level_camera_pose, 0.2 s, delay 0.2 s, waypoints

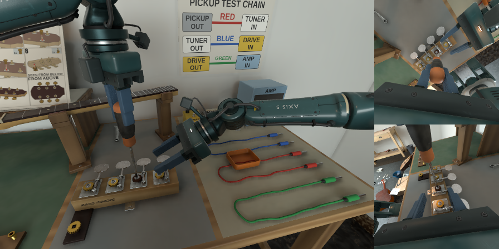R -69 274 309, -84 50 -19, -22 0 98, 54. L -129 147 295, 0 100 0, 76 0 -65, 28. Base. Camera 375, 0 49 87, 100 0 0
R483568327416550481478500598054 L468537324500600500576500435028 B500500500

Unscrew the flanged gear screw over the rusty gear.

R483569327416551481478500598054 L468537324500600500600500497000
